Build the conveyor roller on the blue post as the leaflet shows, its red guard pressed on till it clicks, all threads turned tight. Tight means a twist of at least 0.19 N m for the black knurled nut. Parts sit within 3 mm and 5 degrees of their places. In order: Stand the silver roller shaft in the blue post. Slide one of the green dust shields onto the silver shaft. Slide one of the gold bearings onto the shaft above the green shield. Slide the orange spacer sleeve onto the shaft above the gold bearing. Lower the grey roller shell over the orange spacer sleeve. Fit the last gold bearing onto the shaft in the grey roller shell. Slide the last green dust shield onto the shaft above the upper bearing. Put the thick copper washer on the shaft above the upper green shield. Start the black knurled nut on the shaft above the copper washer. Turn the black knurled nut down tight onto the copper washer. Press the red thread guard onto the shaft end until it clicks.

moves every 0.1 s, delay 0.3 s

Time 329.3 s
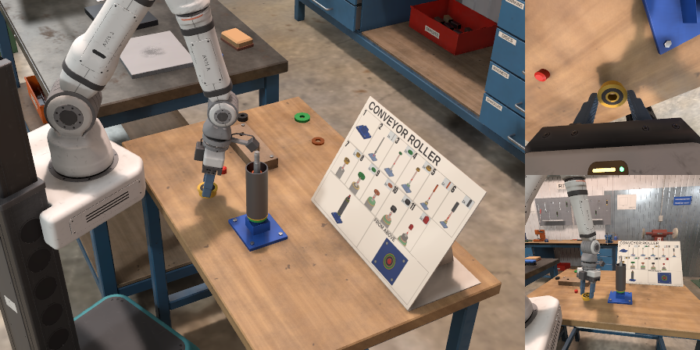C536 R467773612480598499502500400050e442630612

R521445480
R524448477
R527450475
R530453473
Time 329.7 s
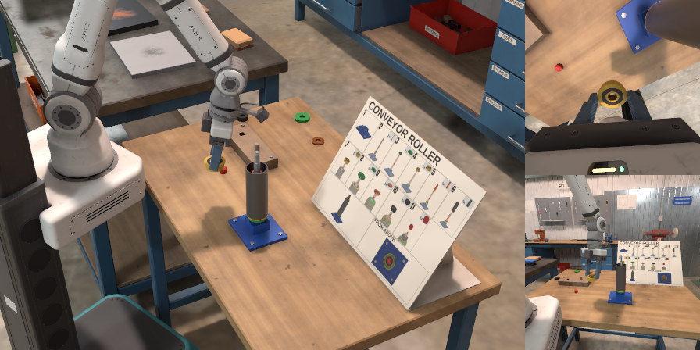C536 R474749605480598500502500400050e424622610

R531456471500501500500
R530466471
R528479473
R522494480
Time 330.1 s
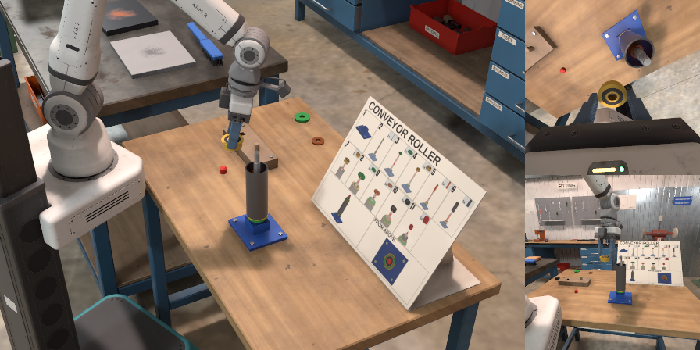C536 R486728594480598500501500400050e421621607

R513507488
R505511495
R501507499
hold
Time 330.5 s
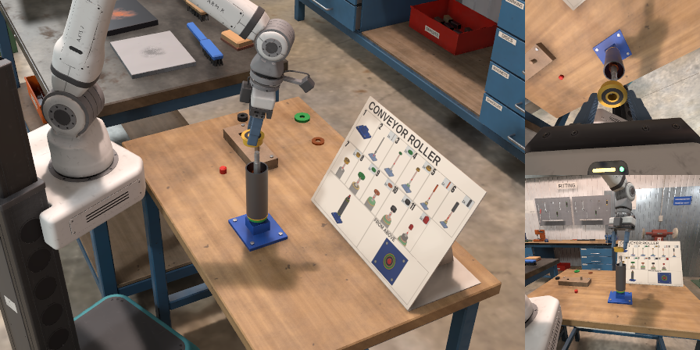C536 R496724585479598500501500400050e428624604

hold
R500499500
R501501500
R502505500
R503508500
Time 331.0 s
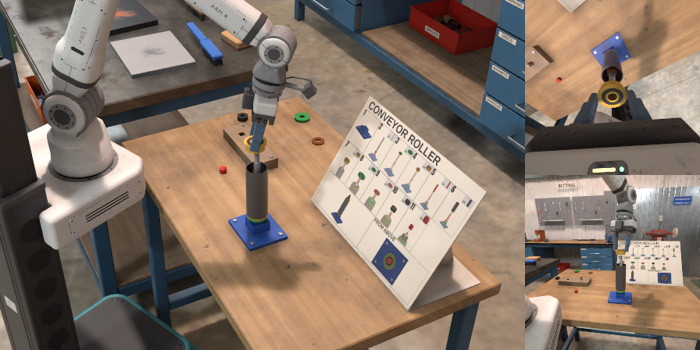C536 R496726584480598500501500400050e429624603

R502508500
R500509500
R499512500
R500513500
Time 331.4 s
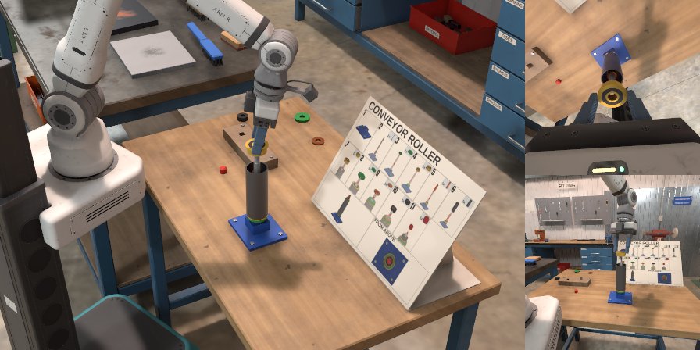C536 R497728584480598500501500400050e431625603

R500513500
R500513500
R499513500
R500511500
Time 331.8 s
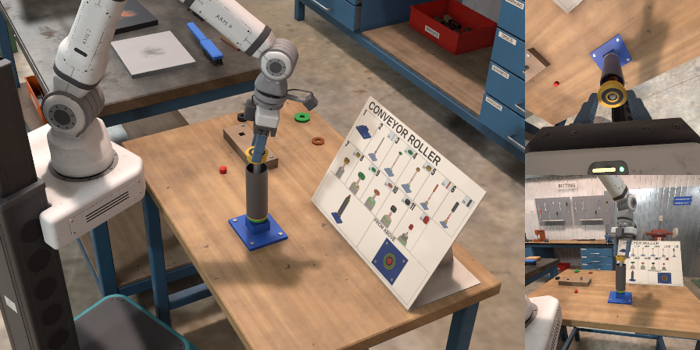C536 R497735584480598500501500400050e433626602

R500509500
R500507500
R500507500
R500505500
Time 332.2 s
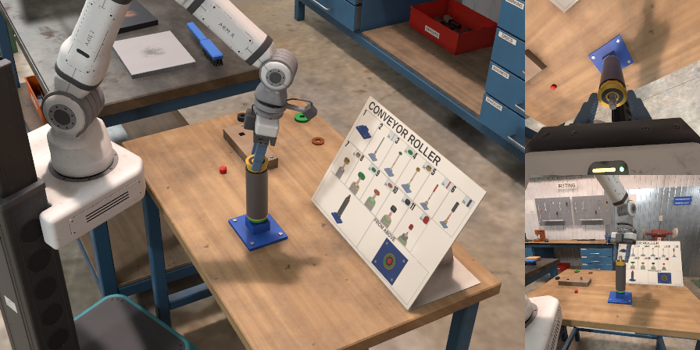C536 R497739584480598500501500400050e436627602

hold
hold
hold
R500499500500500501518
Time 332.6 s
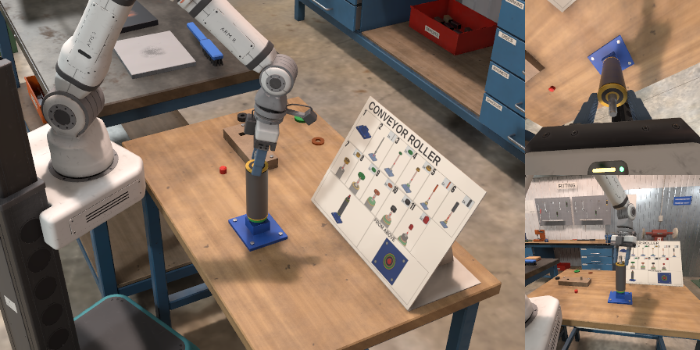C536 R497742584480598500501500400050e437628601

hold
R500500500500500500500
hold
hold
hold
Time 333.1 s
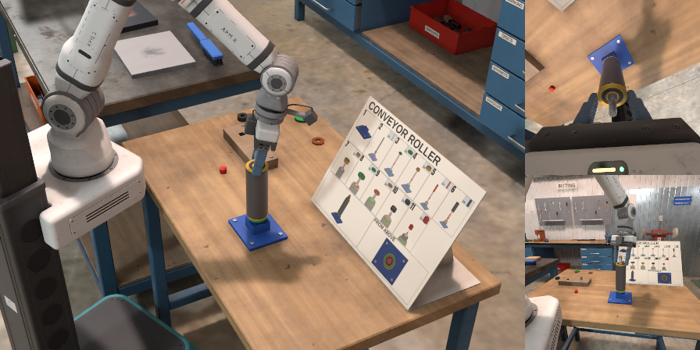C536 R497741584479598500501500400060e437628601

R500494500
R500485500
R500475500
R500468500
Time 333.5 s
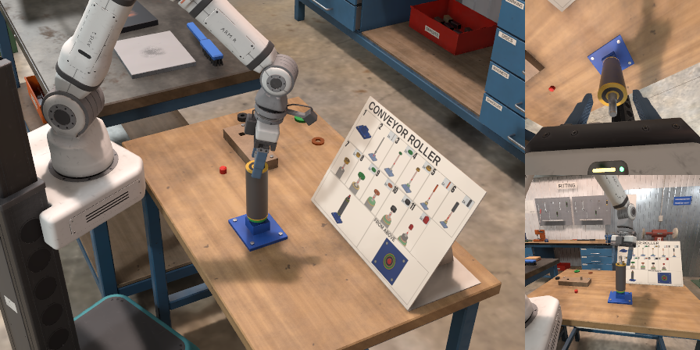C536 R497741584479598500501500400068e437628601

R502470508
R505480520500499499500
R509493534500498499500
R512504547500497499500
